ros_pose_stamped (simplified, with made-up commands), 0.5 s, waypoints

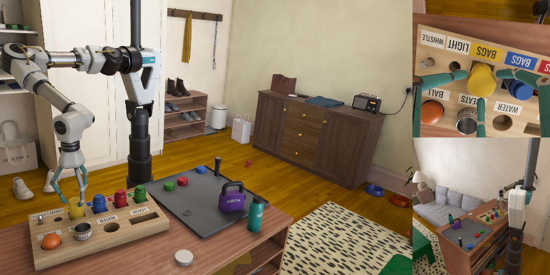R 338 -588 107, 0 1 -100, 59 81 0, 58, tips 0 -35 199, 31 18 199, -31 17 199. Base. Camera 1262 -1061 738, -56 75 -35, 78 62 8
pose: {position: {x: 0.3376, y: -0.5878, z: 0.1073}, orientation: {x: -0.307, y: -0.952, z: -0.002, w: 0.002}}
gripper: {position: 0.0579}
thumb: {thumb_x: 0.0000, thumb_y: -0.0352, thumb_z: 0.1995}
index: {index_x: 0.0307, index_y: 0.0182, index_z: 0.1991}
middle: {middle_x: -0.0306, middle_y: 0.0173, middle_z: 0.1990}
base: {forward: 0.0000, left: 0.0000, turn_left: 0.000}

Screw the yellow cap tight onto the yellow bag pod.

pose: {position: {x: 0.3391, y: -0.5877, z: 0.1069}, orientation: {x: 0.351, y: -0.936, z: -0.002, w: -0.002}}
gripper: {position: 0.0581}
thumb: {thumb_x: 0.0000, thumb_y: -0.0347, thumb_z: 0.1995}
index: {index_x: 0.0310, index_y: 0.0182, index_z: 0.1991}
middle: {middle_x: -0.0305, middle_y: 0.0181, middle_z: 0.1991}
base: {forward: 0.0000, left: -0.0001, turn_left: 0.000}
